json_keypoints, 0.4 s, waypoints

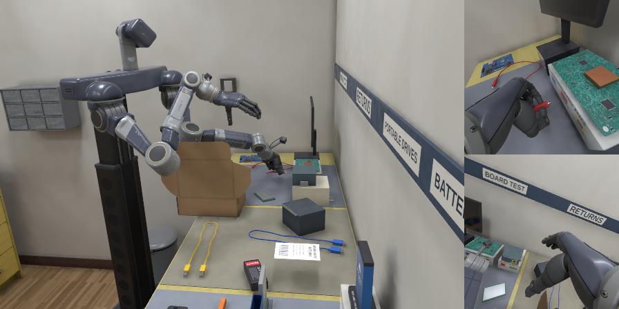R 506 34 372, 24 38 -89, 94 13 31, 96, tips 15 -12 123, 21 106 124, 4 106 125, -13 107 122, -28 104 102. L 544 355 38, 38 10 -92, 25 -97 -1, 2, tips 18 -33 106, 19 -56 109, 6 -45 63, -10 -43 56, -22 -42 51. Base. Camera 1058 -1208 656, -42 86 -30, 90 42 -6
{"right": {"points": [477.0, -11.5, 478.9, 451.8, 26.1, 353.6, 560.9, 41.4, 389.9], "thumb": [14.9, -12.0, 123.1], "index": [21.1, 105.6, 124.2], "middle": [3.9, 106.3, 125.3], "ring": [-12.5, 106.7, 121.6], "little": [-28.2, 104.4, 102.2]}, "left": {"points": [499.2, 342.4, 148.4, 547.0, 344.3, 37.8, 541.5, 365.4, 37.9], "thumb": [18.3, -33.3, 106.5], "index": [18.5, -55.6, 108.6], "middle": [6.4, -44.7, 62.8], "ring": [-10.4, -42.9, 55.7], "little": [-22.0, -41.9, 50.7]}, "base": [0.0, 0.0, 0.000]}

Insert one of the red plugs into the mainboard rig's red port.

{"right": {"points": [477.0, -11.0, 479.0, 451.7, 26.5, 353.6, 560.9, 41.8, 389.9]}, "left": {"points": [516.9, 348.2, 147.0, 564.9, 350.0, 36.6, 560.1, 369.4, 36.6], "thumb": [18.2, -36.3, 103.8], "index": [20.4, -47.4, 103.7], "middle": [6.4, -44.5, 63.0], "ring": [-10.6, -43.2, 55.6], "little": [-21.6, -41.9, 50.6]}, "base": [0.0, 0.6, 0.001]}
